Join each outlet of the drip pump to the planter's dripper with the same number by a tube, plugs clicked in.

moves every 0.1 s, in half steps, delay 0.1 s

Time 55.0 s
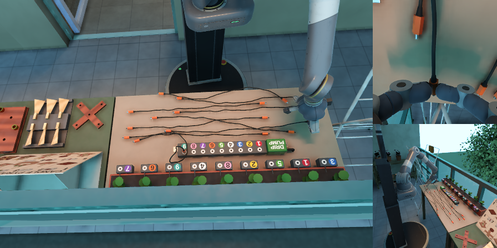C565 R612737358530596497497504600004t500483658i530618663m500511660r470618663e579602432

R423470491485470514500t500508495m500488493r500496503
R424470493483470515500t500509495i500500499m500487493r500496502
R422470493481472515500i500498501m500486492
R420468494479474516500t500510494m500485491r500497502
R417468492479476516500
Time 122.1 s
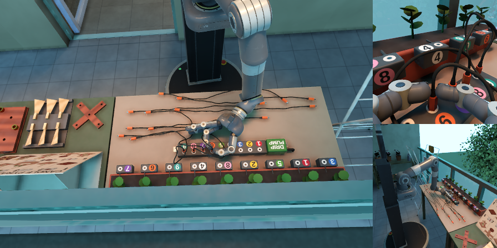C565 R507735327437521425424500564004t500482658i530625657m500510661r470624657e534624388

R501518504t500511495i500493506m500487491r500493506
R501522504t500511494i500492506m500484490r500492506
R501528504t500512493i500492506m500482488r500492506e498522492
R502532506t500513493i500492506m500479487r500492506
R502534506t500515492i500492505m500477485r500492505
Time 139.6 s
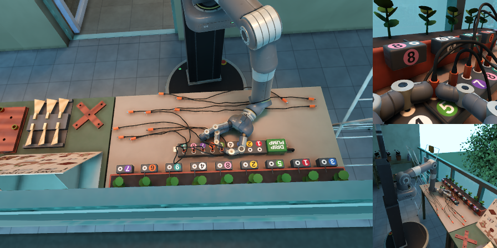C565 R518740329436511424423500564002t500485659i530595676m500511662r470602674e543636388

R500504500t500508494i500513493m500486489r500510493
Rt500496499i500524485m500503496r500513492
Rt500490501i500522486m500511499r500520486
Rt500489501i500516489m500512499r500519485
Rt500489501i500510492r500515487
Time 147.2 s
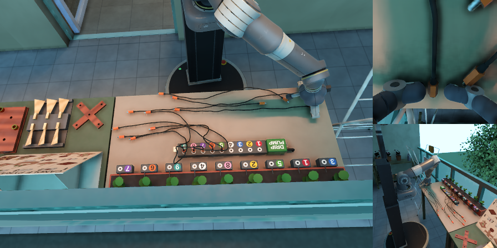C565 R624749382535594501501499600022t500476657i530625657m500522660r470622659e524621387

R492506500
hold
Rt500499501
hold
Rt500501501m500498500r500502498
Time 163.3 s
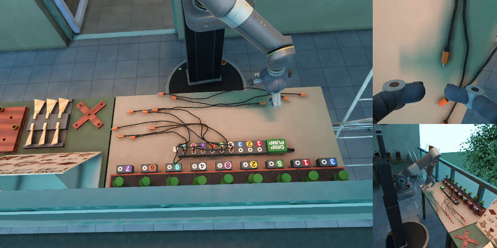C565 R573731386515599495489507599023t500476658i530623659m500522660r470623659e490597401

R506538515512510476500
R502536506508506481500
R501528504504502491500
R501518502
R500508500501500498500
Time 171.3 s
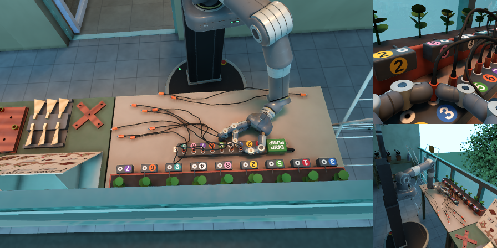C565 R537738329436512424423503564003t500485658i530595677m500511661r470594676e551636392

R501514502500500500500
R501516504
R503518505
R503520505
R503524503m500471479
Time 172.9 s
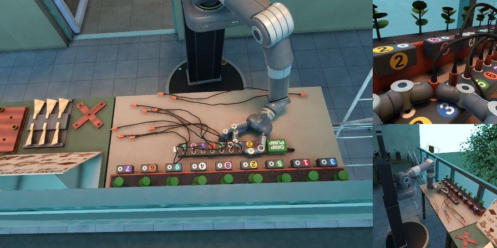C565 R538740329437512424423502564003t500485658i530595677m500511661r470594676e552637392

R502504499t500506495i500514492m500488490r500514493
Rt500495500i500517491m500504497r500522488
Rt500491501i500522486m500511499r500519489
R501504502t500490502i500518487m500512500r500519486
Rt500493500i500513490r500515487
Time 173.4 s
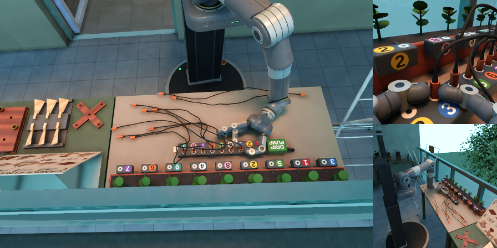C565 R538740328437512424423502564013t500480658i530615665m500517659r470612668e553638392

Rt500497500m500503501r500517485
Rr500517484
Rm500499500r500514487
hold
hold
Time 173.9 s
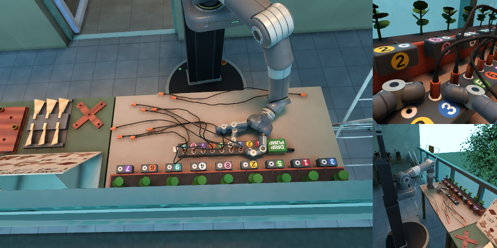C565 R538740328437512423423502564024t500475658i530625657m500523660r470630652e553638392

Rr500503497
Rr500503497
Rr500501499
R504500507r500500501e498500499
R509496512r500499501
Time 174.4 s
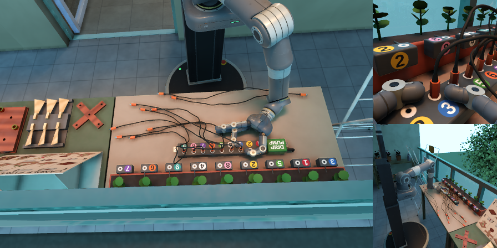C565 R538740329437512423423502564023t500475658i530625657m500522660r470630652e553638392

R512494515r500499501
R520492520501500498500r500499501
R526486522506500490500
R528484522512498484500
R525486516519498478500r500499500e455442495
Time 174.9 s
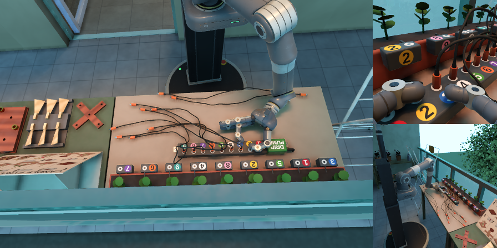C565 R544737334438518424423504563023t500475658i530625657m500522660r470626655e554633393

R520490511525496475500r500499501e433438490
R517490508526496473500e428438494
R517490508526498475500r500502498e429444496
R519488508527498476500r500501499
R519490508527498476500
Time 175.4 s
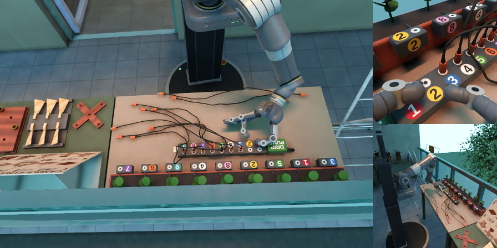C565 R549735337448549430422507563023t500475658i530625657m500522660r470624657e538618392

R519490510529500476500r500502498
R521490509529502476500r500502498
R520492511529502478500
R520492513529504478500e436486500
R521492515531506477500
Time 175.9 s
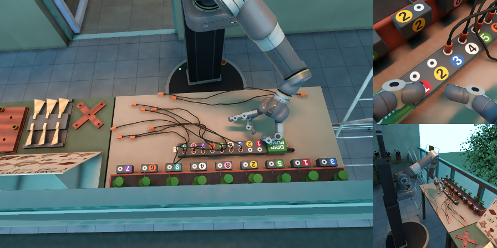C565 R556733341461575447425507565023t500475658i530625657m500522660r470623659e521607393

R521494515532506479500
R522494519530508482500
R522494521530512482500
R523496523531514484500
R523498525529516484500
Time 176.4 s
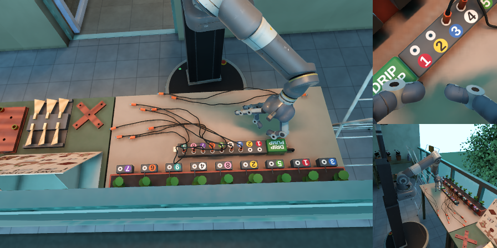C565 R562731346472592472430501572023t500475658i530625657m500522660r470623659e508606393

R526496528528518487500e480524489
R526496530528522487500e487524489
R525498531526526487500e494520491
R525498533522526490500e498516492
R527498534518530491500e500512494
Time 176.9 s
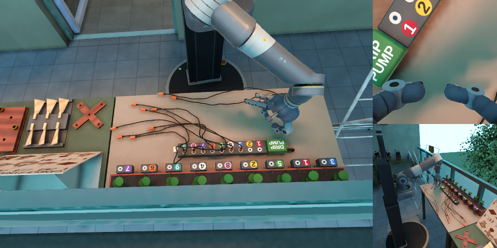C565 R570730356483599503447488584023t500475658i530625657m500522660r470623659e505612390

R527498534514532492500
R526498535511532493500
R526498535508534492500
R526498535504534493500
R525498533502534493500
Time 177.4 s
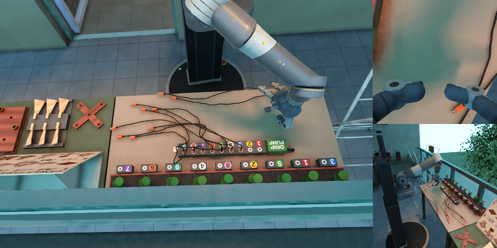C565 R578730366495598518475482595023t500475658i530625657m500522660r470623659e505612390

R526496535500534492500
R526496535498536492500
R525496533496534493500e495476514
R527498532496534491500
R525498533493534489500
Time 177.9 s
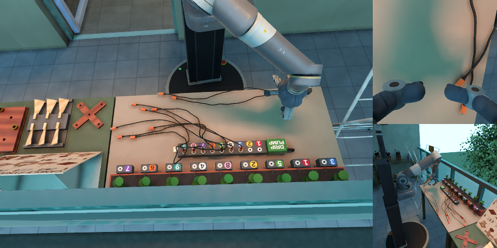C565 R585729375507599515507484599023t500475658i530625657m500522660r470623659e505605394

R524498535491532490500
R526500537489532490500
R527504534489532490500
R527508534489530488500
R525512533487528489500
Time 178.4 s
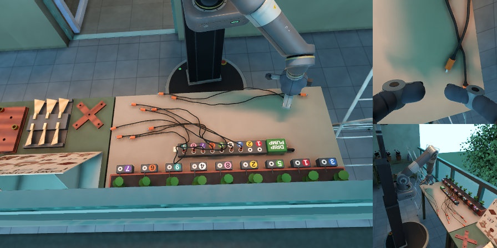C565 R593730384519598501538491592023t500475658i530625657m500522660r470623659e511594401

R519514526488524493500e567462543
R515514519490520492500e561474536
R510516516492516492500e569476542
R507514513492512494500e569480542
R505512505493508498500e556488533
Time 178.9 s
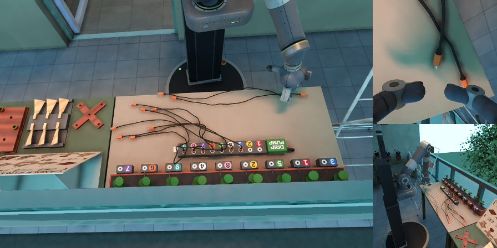C565 R598734390526596487555496583023t500475658i530625657m500522660r470623659e529584413

R502510499498506499500e546492527
R500508500498504499500e542492528
R497514511500502500500e550496534
R494520516502502501500e567498543
R496514509501504502500e572500554
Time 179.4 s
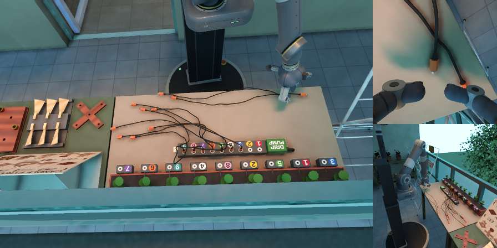C565 R598738392527595485559496581023t500475658i530625657m500522660r470623659e543582422

R503502495495506497500e571498560
R507500488493504496500
R504508491493502498500
R501512496
hold
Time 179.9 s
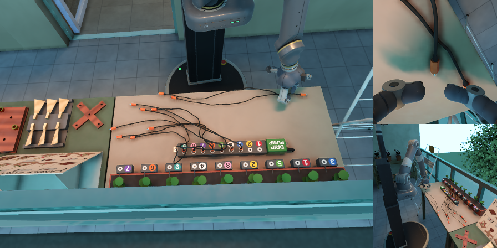C565 R599740391528594481561498579023t500475658i530625657m500522660r470623659e560582435

R500500500500502500500
hold
R500500500
R497504503500502500500
R495512505500508500500
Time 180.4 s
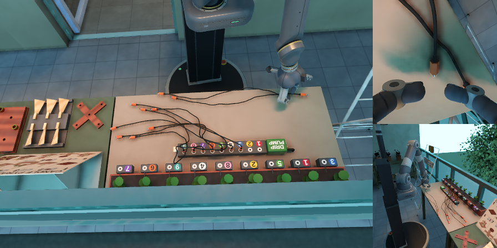C565 R599741391528594480562498578023t500475658i530625657m500522660r470623659e562583436

R494520508500516500500
R492528508501524502500
R492530508501524502500
R495526503500516500500
R498520501500508500500
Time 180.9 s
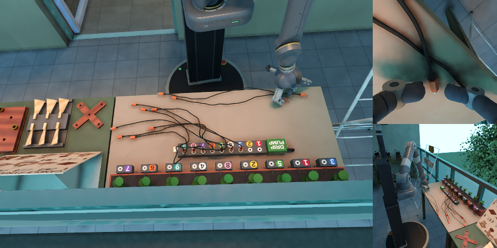C565 R597747393523594477575498566023t500475658i530625657m500522660r470623659e572588441

R500514500500504500500
R500508500
hold
Rt500500501m500499500
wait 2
R501504502t500504501m500495500r500502498
R501502502
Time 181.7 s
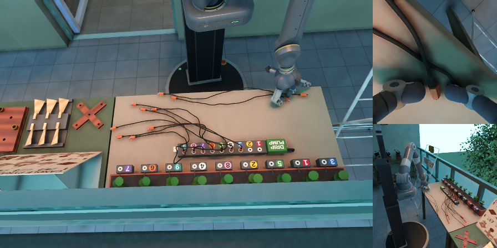C565 R597749393523594476577498564022t500476657i530625657m500522660r470623659e575591442

Rm500495500
R498502501t500503500m500495500
Rt500503500m500495500
Rt500503500m500495500
Rt500503500m500495500
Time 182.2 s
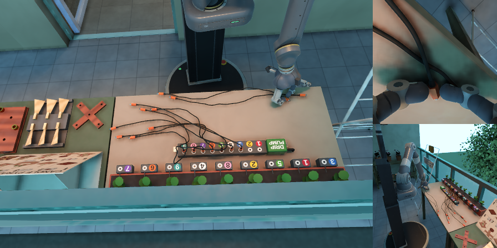C565 R597749393523594476577498564011t500481658i530625657m500516660r470622659e575591442

R498500501t500504500m500495500
R498496501t500502499m500494497r500502498
R499490498t500509495i500496503m500484490r500499501
R499480496t500515491i500492506m500476483r500495504
R500472494499498502500t500511494i500493506m500481489r500491507
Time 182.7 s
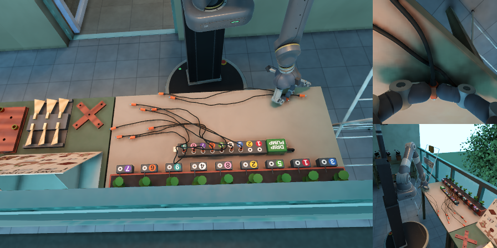C565 R596748393523594476577498564005t500483658i530624658m500512660r470621660e574590442

R501464487496492509500t500508496i500492506m500487493r500491507
R505458478495484514500t500507496i500492506m500488493r500492506
R503460472493480520500t500508495i500492506m500487492r500492505
R502462467490478523500t500510494i500492505m500484490r500495503
R504464466490476525500t500511493i500492505m500481488r500496502
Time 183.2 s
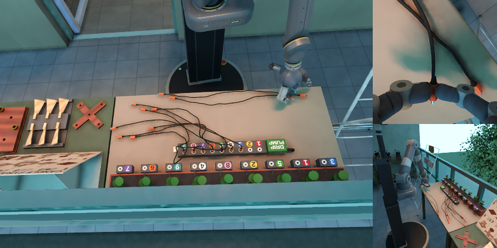C565 R597738388515595474569509572003t500484658i530612667m500511660r470610669e562582438

R506464466490478525500t500513492i500492505m500479486r500495503
R503466464491478527500t500515491i500492504m500477484r500494503
R505468464491478527500t500516490i500494503m500474482r500494503
R505468462489480528500
R504468460489482528500i500496502m500474481r500496502
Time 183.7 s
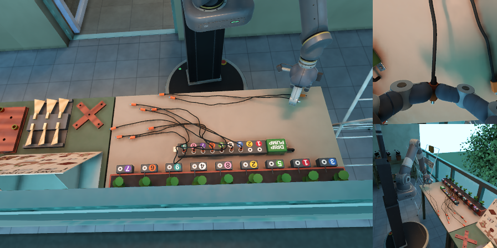C565 R598728378498594466546531583003t500484658i530599674m500511660r470601674e555580432

R506466459489482530500i500496502r500496502
R505464457489482530500
R505464457489482530500
R505464455489484530500
R507464455490484532500
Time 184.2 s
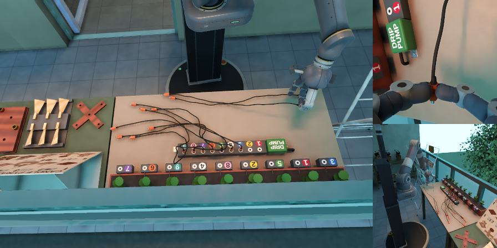C565 R598719366480587455519549585003t500484658i530596676m500511660r470597676e558583432

R504462453490484532500
R502462452492486531500
R501460450492488533500
R493462450493488535500
R483464451494488533500
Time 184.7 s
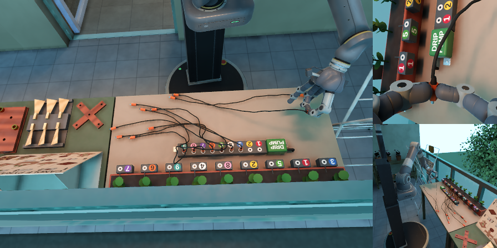C565 R599709354464576445493556582003t500484658i530595676m500511660r470596676e565589430

R466470455494488533500
R449478462494488534500
R438490475497488536500
R430500485497490536500
R426508494498490533500
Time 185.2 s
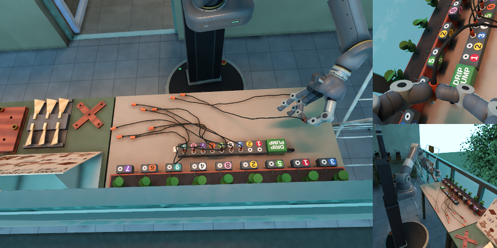C565 R588700341447557436462551577003t500484658i530595676m500511660r470596676e567593428

R423514499501490535500
R421522498501490535500t500513492i500498501m500478485r500498501e507520486
R422530493501492535500t500510494i500496501m500483489r500496502
R425542489503492534500t500507496m500488492
R430554485505490534500r500498500
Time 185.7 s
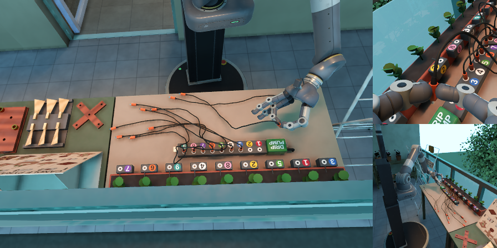C565 R566705339438537431440535572003t500484658i530594677m500511660r470595677e569597426

R441566478505490534500i500501500r500500499
R450574476504490532500i500502499
R463570477505492528500t500508495i500502499m500486491e520580466
R474560480506494521500t500509494i500502499m500484489r500501500e513570470
R481546484503496512500i500501500m500484490e507550480
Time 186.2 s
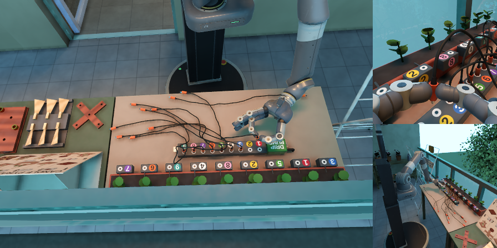C565 R551722333435520427427510567003t500484658i530593677m500511660r470593677e576617417

R489534488502496506500m500484489e502536485
R492524492t500509495i500499500m500484490r500499500
R494516493t500507496m500487492
R497508497500500500500
Ri500501500r500501500
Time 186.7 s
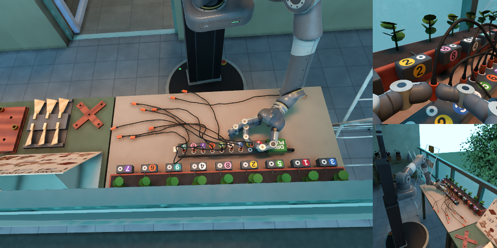C565 R547731330436518425425504566003t500484658i530593677m500511660r470593677e577626413

hold
hold
hold
hold
R500498500
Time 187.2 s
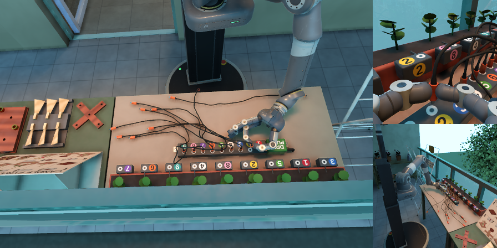C565 R547731330436517425425504566003t500484658i530594677m500511660r470594677e577627413

hold
Rt500508495m500486492
hold
hold
hold
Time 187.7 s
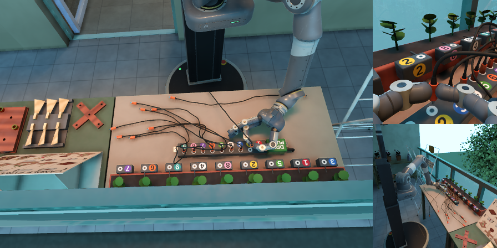C565 R547731330436517425425504566003t500484658i530594677m500511660r470594677e577627413

R498504499
R497510497
R499514496
R499514496498500501500
R498514499
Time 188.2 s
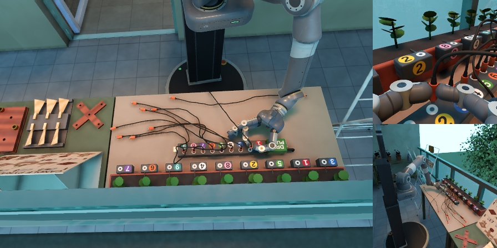C565 R547733329436517425425504566003t500484658i530594677m500511660r470594677e577629412

R499512498
R500508500
R500506500
R500506500
R500506500
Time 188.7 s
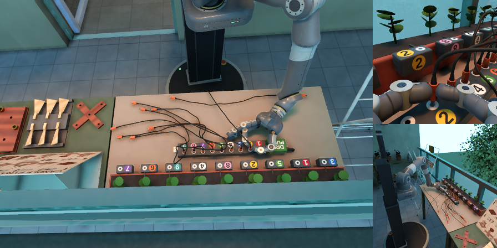C565 R547736329436517425425505566003t500484658i530594677m500511660r470594677e578632412

R500508500
R500508500
R500508500t500509495m500485491
R500508500t500511494i500501500m500482489
Rt500513493m500480487
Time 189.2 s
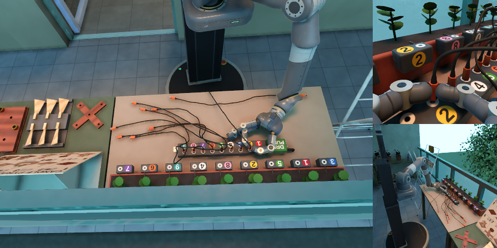C565 R547738329436516425425505566003t500484658i530594677m500511660r470594677e578633412

Rt500514492m500477485
Rt500516490m500475483
Rt500517489m500473481
hold
hold
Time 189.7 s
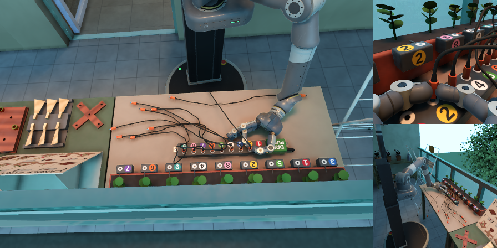C565 R547738329436517425425505566003t500485658i530595677m500511660r470594677e578634412

R504506501
R509508502
R505510503
R501512502
R503514503
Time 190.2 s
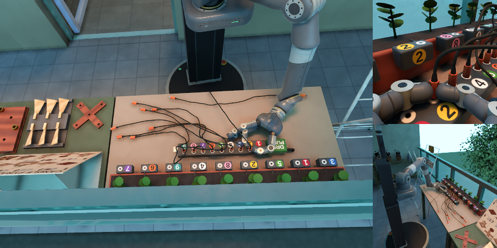C565 R547739329436516425425505566003t500485658i530595677m500511661r470594677e579635412

R504516507
R503518505
R503522503
hold
hold
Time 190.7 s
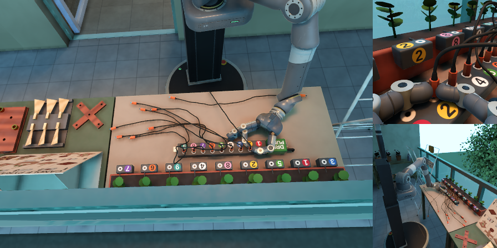C565 R547739329436517425425506566003t500485658i530595677m500511661r470594677e579635412

R502510501t500510494m500482489
R500502500t500502499m500496499
R500500500t500499500m500501500
R500500500t500497500m500503500
R499496498501500504500t500496500m500504500
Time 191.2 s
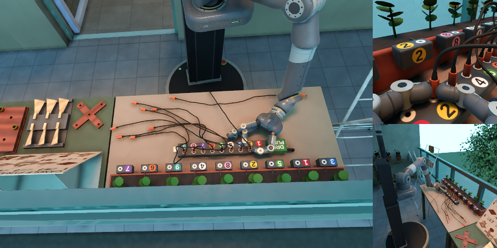C565 R547739329436518425425505566004t500484658i530595677m500512661r470594677e579634412

R499490498505500503500t500494500i500505497m500506500r500506497
R497486497504500501500t500494500i500516491m500506500r500517491
R497484497504500501500t500498500i500522486m500503499r500520488
R497484497504500501500i500518488r500516490
R497484497504500501500t500502500i500514489m500499499r500515489
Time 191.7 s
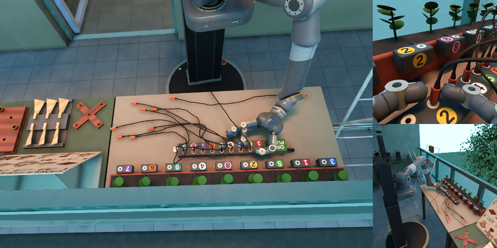C565 R547736328436519426425502566017t500478658i530608669m500519661r470608670e577630412

Ri500511492r500511491
Rt500501500i500509493r500508494
Ri500507494m500498500
Ri500504496r500502498
hold
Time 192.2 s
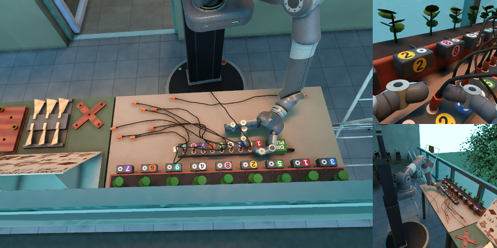C565 R546734328436521426425500566015t500480658i530626656m500519660r470624657e576628411

Ri500503497
Ri500504496m500499499
R498500501t500504500i500502498
R491500506t500505500i500499500m500499500e493494496
R486500510i500499501
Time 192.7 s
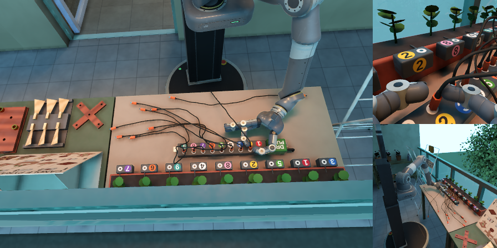C565 R546734328436520426425500566014t500480658i530626656m500518660r470624657e576628411

R489500507t500504500
Rt500501499i500502498m500497499r500500501
Rt500506496i500498501m500488494r500496504
R500500500t500511493i500494505m500480489r500493506
R507502496t500508495i500491507m500486493r500493506
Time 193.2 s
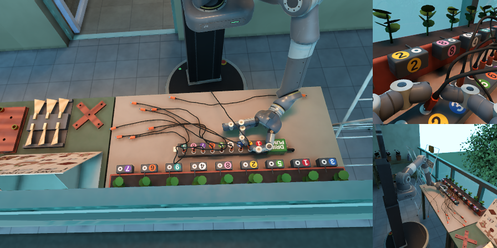C565 R544734329436520426425500566007t500484658i530622659m500515659r470624657e575627411

R512506491t500509496i500493506m500488494r500492506
R509510494t500510495i500495504m500486493r500492506
R504512499t500511494i500497502m500484491r500492506
R501514502t500513493m500481489r500492505
R501518502t500514492i500498501m500479487r500492505
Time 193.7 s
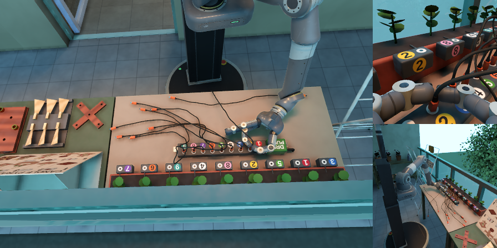C565 R546735328436520426425501566000t500487656i530610669m500510657r470612667e576628411

R501524502t500514492i500498501m500478487r500492505
R499526504t500514492i500497502r500492505
R499532504i500496502r500493504
R499536504
hold
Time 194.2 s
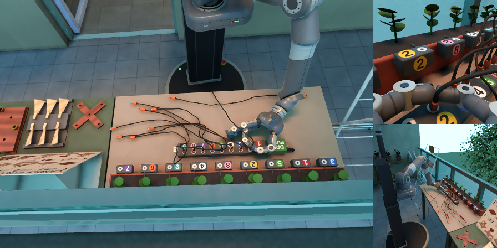C565 R547735328436520426425501566000t500488655i530607671m500510656r470602674e576629411

Ri500496502
Ri500495502r500499500
hold
R499534504i500497501m500478488
R499524504t500509496i500506497m500485493r500507496
